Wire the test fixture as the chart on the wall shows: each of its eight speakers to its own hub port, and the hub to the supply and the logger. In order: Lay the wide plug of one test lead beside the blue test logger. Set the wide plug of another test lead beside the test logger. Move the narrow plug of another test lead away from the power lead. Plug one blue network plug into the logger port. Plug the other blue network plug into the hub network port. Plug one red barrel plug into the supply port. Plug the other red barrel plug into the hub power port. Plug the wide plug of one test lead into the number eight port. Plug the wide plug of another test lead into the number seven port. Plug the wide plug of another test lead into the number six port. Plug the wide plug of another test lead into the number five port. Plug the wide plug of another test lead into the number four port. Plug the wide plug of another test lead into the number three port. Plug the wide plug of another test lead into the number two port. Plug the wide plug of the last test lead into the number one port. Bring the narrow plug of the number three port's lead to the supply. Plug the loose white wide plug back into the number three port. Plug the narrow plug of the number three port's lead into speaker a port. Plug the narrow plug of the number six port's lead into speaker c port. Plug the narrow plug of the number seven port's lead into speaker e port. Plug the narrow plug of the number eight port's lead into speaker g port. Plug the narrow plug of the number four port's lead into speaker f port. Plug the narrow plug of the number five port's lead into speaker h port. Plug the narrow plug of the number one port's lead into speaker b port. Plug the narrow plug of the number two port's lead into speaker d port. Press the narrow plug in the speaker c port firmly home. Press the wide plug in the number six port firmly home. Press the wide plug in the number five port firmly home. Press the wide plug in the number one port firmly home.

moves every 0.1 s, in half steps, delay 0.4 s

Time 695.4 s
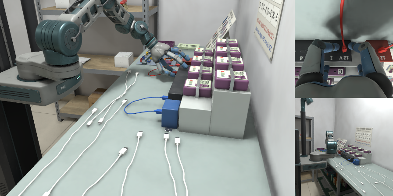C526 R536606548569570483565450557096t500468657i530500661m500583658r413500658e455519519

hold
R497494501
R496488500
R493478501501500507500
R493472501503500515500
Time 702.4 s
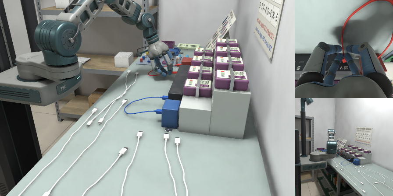C526 R525609551541590490579470553017t500479657i521500657m500514658r485500658e458514513

R513500496
R517498493m500501500r500500499
R520498492m500503500
R522496491m500505501
R525496490m500507502r499500500
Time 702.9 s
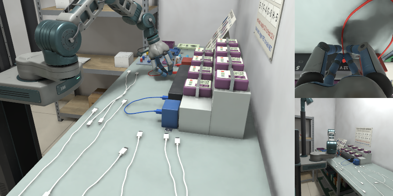C526 R526610551541591490579470554015t500479657i521500657m500513657r486500658e459514513

R528496490m500508504r498500501
R529496488m500506504r497500503
R529496488
R523500489
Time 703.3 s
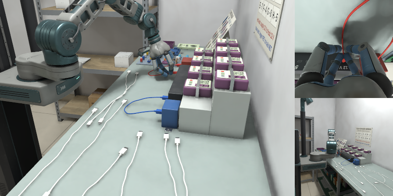C526 R527609550540591490579471554015t500479657i521500657m500513656r487500656e460514513

hold
hold
R522502491
R521502490
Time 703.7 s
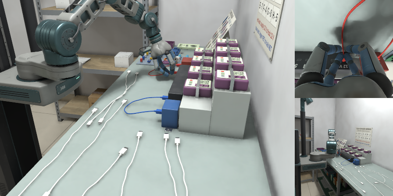C526 R528609550540591490579471554015t500479657i521500657m500513657r487500657e460514513

R514502494
R510502494
R505502496
R502502496m500501501r499500500
R501502498r499500499
